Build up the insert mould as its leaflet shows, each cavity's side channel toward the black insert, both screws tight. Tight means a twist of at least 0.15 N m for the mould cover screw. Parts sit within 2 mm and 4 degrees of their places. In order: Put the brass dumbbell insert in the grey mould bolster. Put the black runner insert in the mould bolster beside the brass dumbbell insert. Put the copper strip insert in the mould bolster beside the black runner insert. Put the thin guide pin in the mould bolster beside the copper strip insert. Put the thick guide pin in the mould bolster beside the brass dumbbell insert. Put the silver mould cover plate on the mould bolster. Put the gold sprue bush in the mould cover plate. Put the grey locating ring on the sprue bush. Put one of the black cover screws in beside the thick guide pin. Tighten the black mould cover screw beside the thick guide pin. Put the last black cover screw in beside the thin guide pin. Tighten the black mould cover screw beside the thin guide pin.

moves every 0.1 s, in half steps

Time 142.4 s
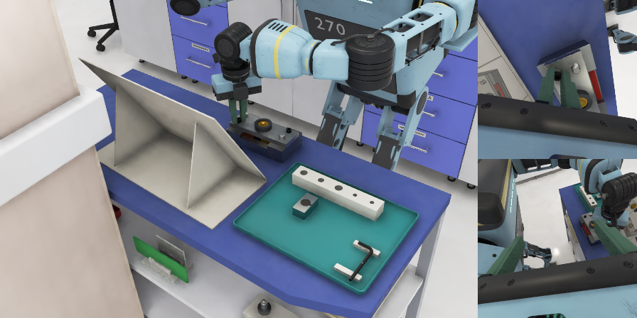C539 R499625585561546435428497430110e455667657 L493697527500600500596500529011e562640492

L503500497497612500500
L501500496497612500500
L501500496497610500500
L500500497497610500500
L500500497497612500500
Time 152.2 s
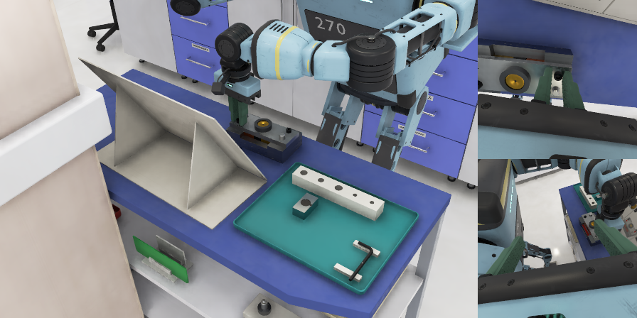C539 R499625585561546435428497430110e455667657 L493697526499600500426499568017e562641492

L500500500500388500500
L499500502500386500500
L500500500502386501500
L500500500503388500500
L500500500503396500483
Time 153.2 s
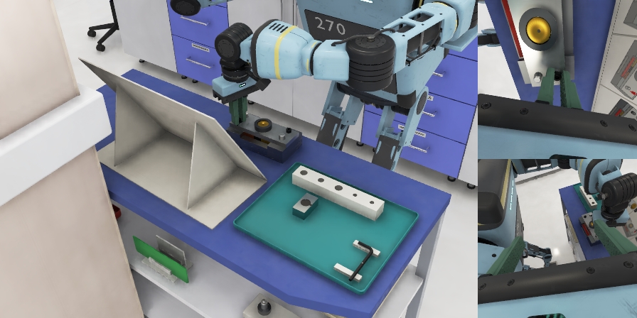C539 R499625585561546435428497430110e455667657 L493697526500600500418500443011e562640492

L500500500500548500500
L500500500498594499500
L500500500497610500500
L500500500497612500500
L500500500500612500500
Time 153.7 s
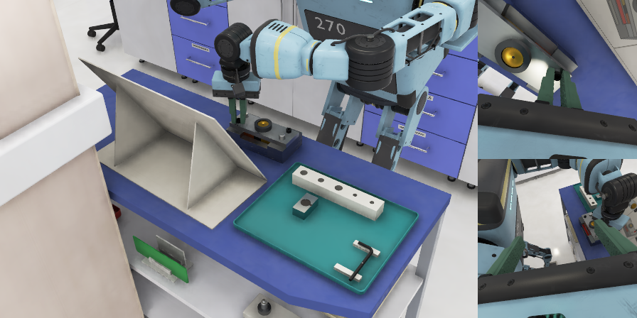C539 R499625585561546435428497430110e455667657 L493697526500600500403500525011e562640492

L503500500500612500500
L503500500497612500500
L503500500497612500500
L503500500498612499500
L503500500498612499500
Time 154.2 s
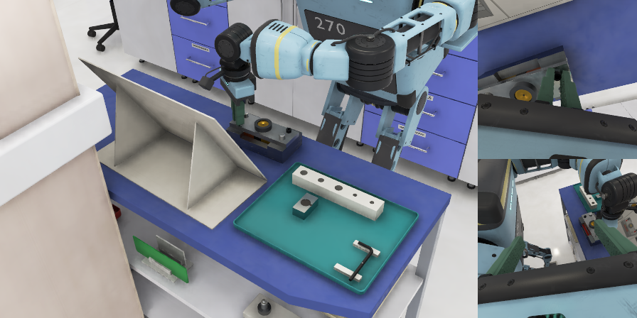C539 R499625585561546435428497430110e455667657 L493697527499600500463499593011e562640492

L503500500498612499500
L504500498497612500500
L503500497497612500500
L503500497496612499500
L503500497496610499500
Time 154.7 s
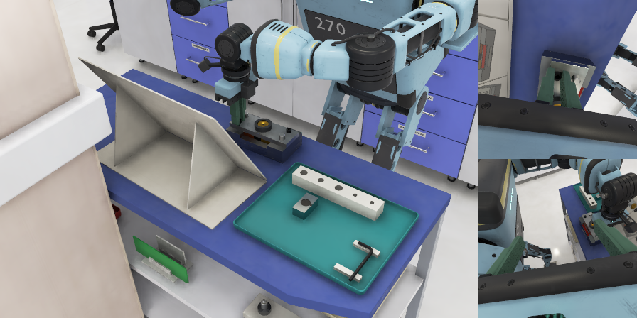C539 R499625585561546435428497430110e455667657 L493697527499600501569500572011e562640492

L503500497496612499500
L503500497497612500500
L503500497497612500500
L503500497497612500500
L503500497497612500500
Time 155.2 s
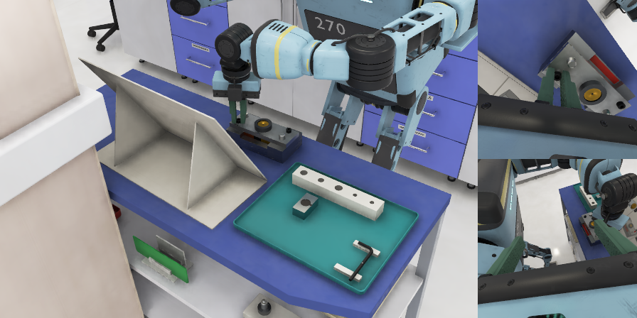C539 R499625585561546435428497430110e455667657 L493697527499600501597501476011e562640492

L501500496497612500500
L501500496496612499500
L500500497496610499500
L500500497497610500500
L500500497497612500500
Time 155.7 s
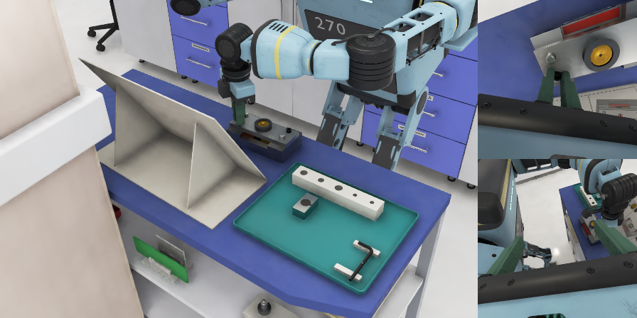C539 R499625585561546435428497430110e455667657 L493698527499600501529501404011e562640492

L500500497497604500514
L500500497498566499506
L500500497498524499500
hold
hold
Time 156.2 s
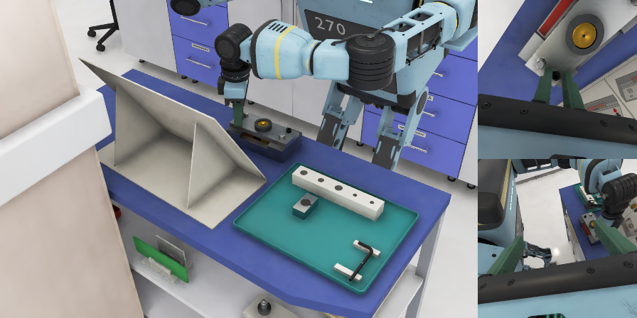C539 R499625585561546435428497430110e455667657 L493698526500600500490500401017e562640492

hold
L499500502500454500500
L500500500502406501500
L500500500502388501500
L500500500502388501500
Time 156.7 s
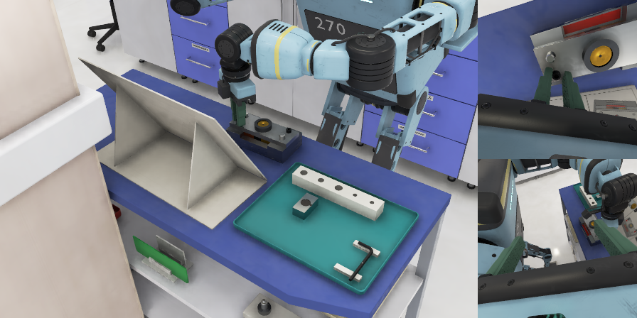C539 R499625585561546435428497430110e455667657 L493698526499600500551500414017e562640492

L502500501503386500500
L502500501503386500500
L500500500501386498500
L500500500500386500500
L500500500502388501500e497494500
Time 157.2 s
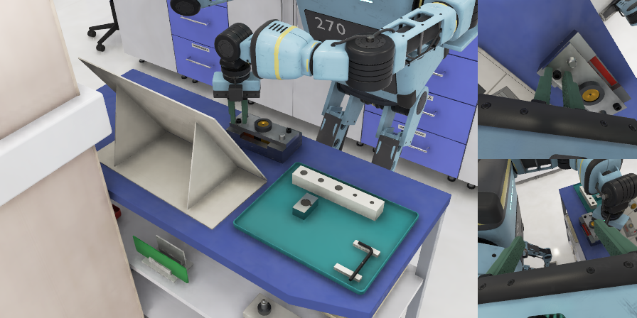C539 R499625585561546435428497430110e455667657 L493698527500600500600500503017e562641492

L500500500502386501500
L500500500502386501500
L500500500502386501500
L500500500503388500500
L500500500503388500500
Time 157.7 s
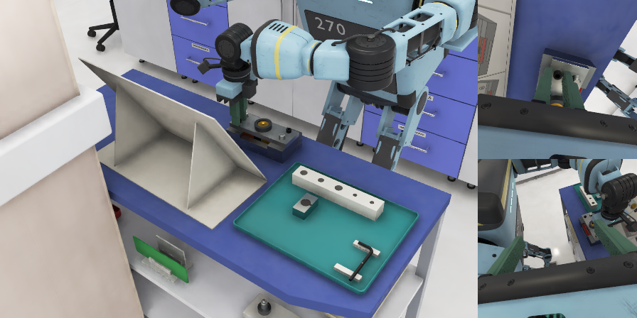C539 R499625585561546435428497430110e455667657 L493697526500600500547500588017e562640492

L500500500500386500500
L500500500500386500500
L500500500502388501500
L500500500503388500500
L500500500503386500500
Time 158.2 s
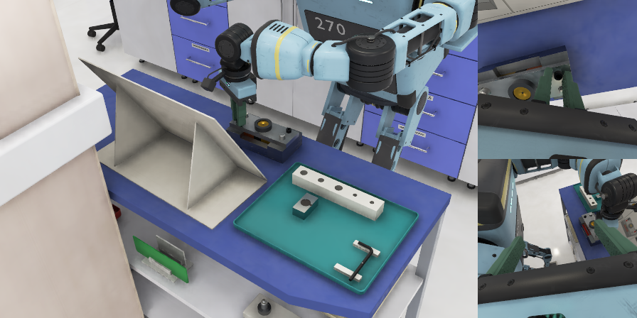C539 R499625585561546435428497430110e455667657 L493697526500600500446499584017e562641492

L500500500500384500500e499494502
L500500500500386500500
L499500502503386500500
L500500500503386500500
L501500498500386500500
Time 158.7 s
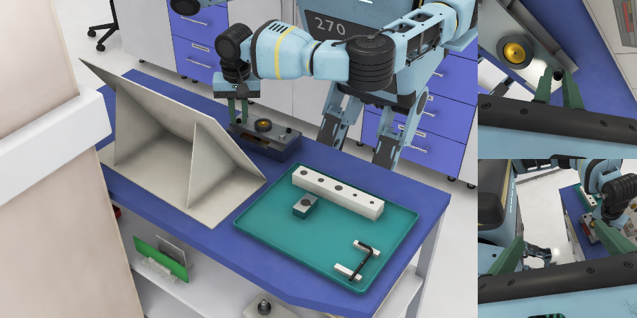C539 R499625585561546435428497430110e455667657 L493697526500600500400500494017e562641492

L500500500500388500500
L500500500502394501483
L500500500502432501500
L500500500501476498500
hold
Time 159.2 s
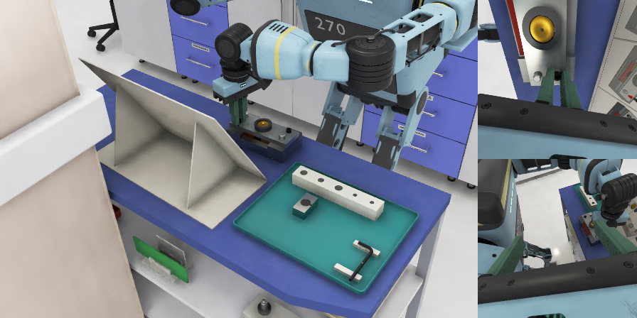C539 R499625585561546435428497430110e455667657 L493697526500600500422500437011e562641492

hold
hold
L500500500500548500500
L500500500500594500500
L500500500497612500500
L500500500497612500500
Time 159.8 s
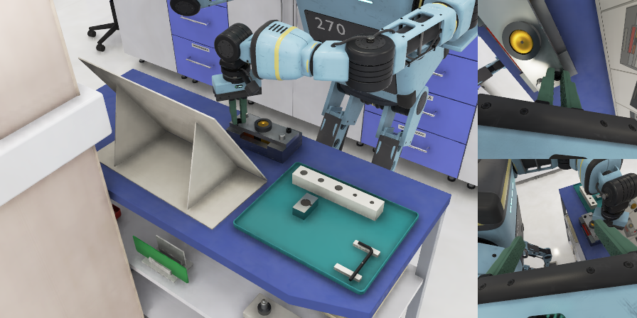C539 R499625585561546435428497430110e455667657 L493698526500600500401500487011e562641492

L500500500497614500500
L503500500500614500500
L503500500498614499500
L503500500497614500500
L503500500497614500500
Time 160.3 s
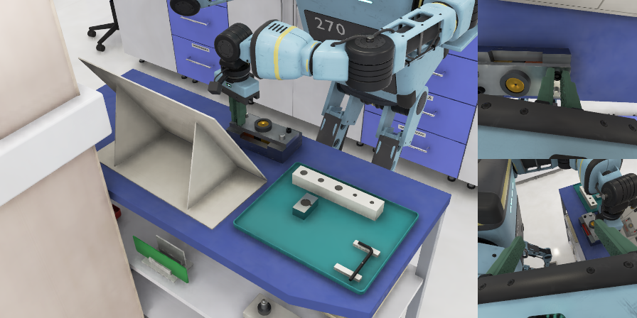C539 R498625585561546435428497430110e455667657 L493698527499600500441500581011e562641492

L503500500498612499500
L503500500498612499500
L503500500498612499500
L503500497498614499500
L503500497496614499500
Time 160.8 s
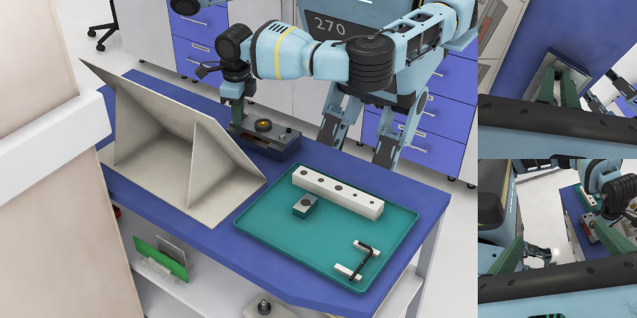C539 R499625585561546435428497430110e455667657 L493698527499600501541499591011e562641492

L503500497496612499500
L503500497497612500500
L503500497497614500500
L503500497497614500500
L503500497497614500500
